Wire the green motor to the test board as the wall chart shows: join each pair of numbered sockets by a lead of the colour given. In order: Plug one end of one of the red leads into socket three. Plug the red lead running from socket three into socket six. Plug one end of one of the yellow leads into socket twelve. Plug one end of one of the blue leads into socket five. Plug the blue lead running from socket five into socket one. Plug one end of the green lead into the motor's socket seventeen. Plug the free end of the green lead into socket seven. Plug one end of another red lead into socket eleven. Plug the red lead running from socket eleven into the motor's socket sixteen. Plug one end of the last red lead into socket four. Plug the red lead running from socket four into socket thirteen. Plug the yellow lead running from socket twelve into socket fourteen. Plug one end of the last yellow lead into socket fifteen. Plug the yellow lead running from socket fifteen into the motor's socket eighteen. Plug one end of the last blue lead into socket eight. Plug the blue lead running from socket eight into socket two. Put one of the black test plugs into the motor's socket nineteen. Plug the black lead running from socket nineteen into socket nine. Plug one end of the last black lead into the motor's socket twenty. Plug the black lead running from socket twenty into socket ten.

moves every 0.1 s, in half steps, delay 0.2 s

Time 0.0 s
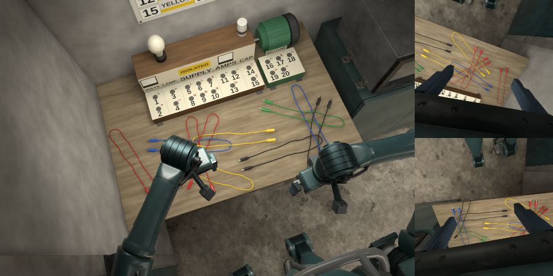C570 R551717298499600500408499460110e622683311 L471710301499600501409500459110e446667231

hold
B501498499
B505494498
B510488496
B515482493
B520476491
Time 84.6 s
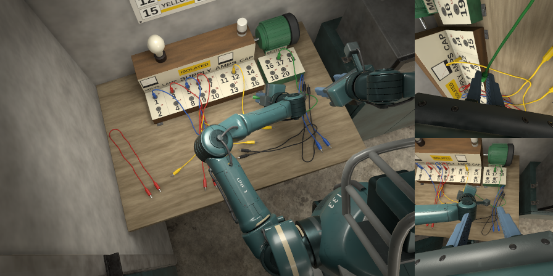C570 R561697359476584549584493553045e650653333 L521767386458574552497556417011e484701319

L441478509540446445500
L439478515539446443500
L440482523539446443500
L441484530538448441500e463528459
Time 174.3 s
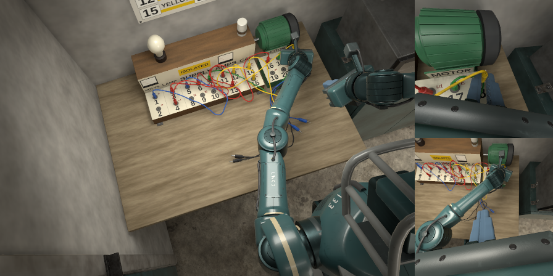C570 R561697358476584549584493553000e650653333 L558776441506564577600501491011e528730330

L482500492
L475500489
L477500488
L484500493
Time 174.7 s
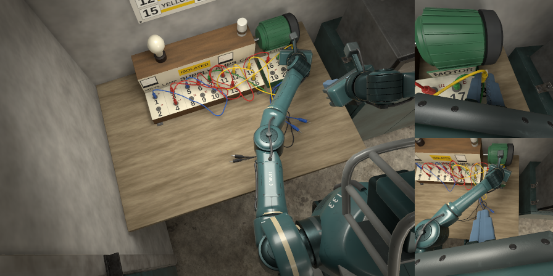C570 R562698359476584549584493553000e650653333 L557776440506564576600500491011e524730330

L495500499
L504500502
L509500504
L512498505
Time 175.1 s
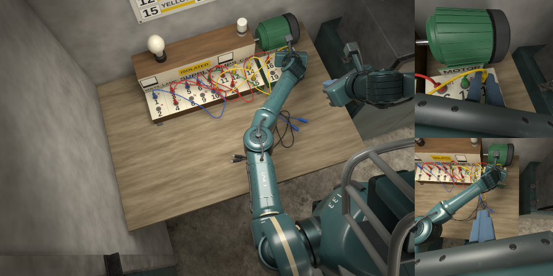C570 R561698359476584549584493553000e650653333 L553776438507564576600500491011e518730329

L510498506
L506498503
hold
hold
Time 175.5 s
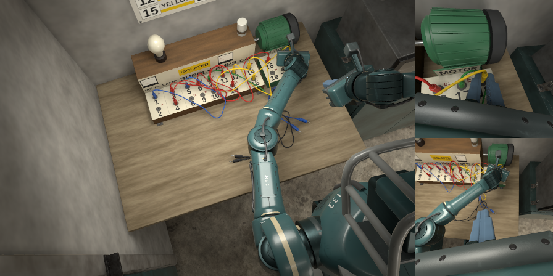C570 R561697359476584549584493553000e650653333 L555776439506564576600500491011e521730330

hold
L501500502
L501502502
hold
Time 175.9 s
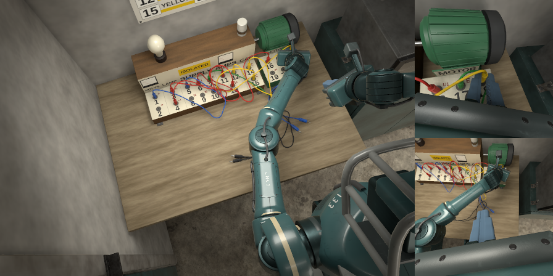C570 R561697359476584549584493553000e650653333 L556775439506564576600500491011e522730330

L501506502
L503512501
L502518499
L502518499
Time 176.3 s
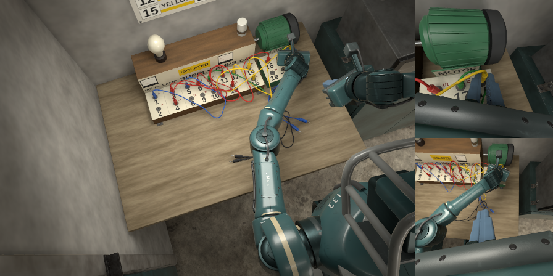C570 R561697359476584549584493553000e650653333 L556776440506564576600500491011e522730330

hold
hold
hold
L500514500497500499500
